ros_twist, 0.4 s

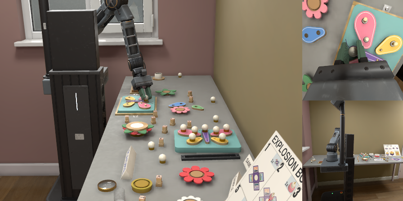R -166 -350 58, -53 -31 -79, -50 87 0, 23. Base. Camera -1972 -454 612, 95 4 -30, 4 -100 -2

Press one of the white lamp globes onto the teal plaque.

twist: {linear: {x: -0.003, y: 0.001, z: -0.016}, angular: {x: 0.02, y: 0.01, z: 0.00}}
gripper: {position: 0.015}
cmd_vel: {linear: {x: 0.000, y: 0.000}, angular: {z: 0.000}}
